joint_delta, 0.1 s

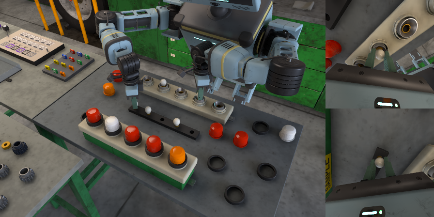R joints 129 39 -99 105 -85 85 -66, 503 -175 45, 0 0 -100, -76 -65 0, 24. L joints 136 22 -97 129 101 -80 54, 329 43 74, 0 -1 -100, -78 -63 1, 24. Torso joints 361. Base. Camera 1087 436 816, -56 -44 -70, -58 81 -4

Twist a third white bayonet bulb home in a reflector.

R500499500499499500499495 L496501498500495500485496
